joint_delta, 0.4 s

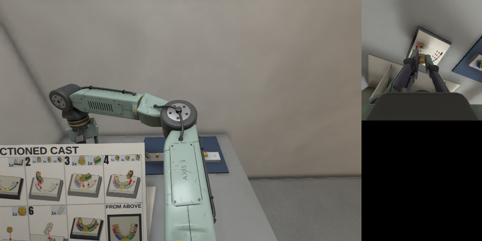R joints -4 109 -89 83 109 -94 55, 607 418 92, 0 0 -100, 54 -84 0, 14. Torso joints 618. Base. Camera 244 12 518, 83 12 -54, 14 -99 0

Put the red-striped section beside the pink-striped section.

R494502489498503514581493 B500500500
